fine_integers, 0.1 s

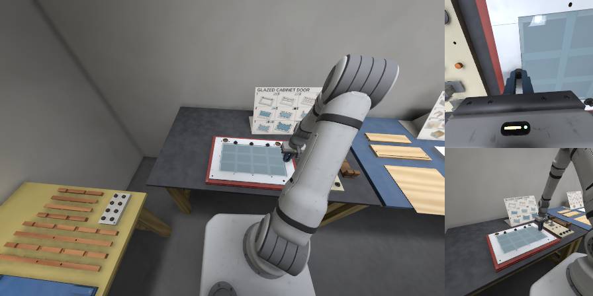R 488 -198 52, 0 0 -100, 7 100 0, 12. Base. Camera 0 152 738, 63 2 -78, 3 -100 0
48819,-19761,5151,-1101,-31354,-67,1155,0,0,0

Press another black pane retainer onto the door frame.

48832,-19759,4529,-1093,-31340,-43,13,-12,-1,0
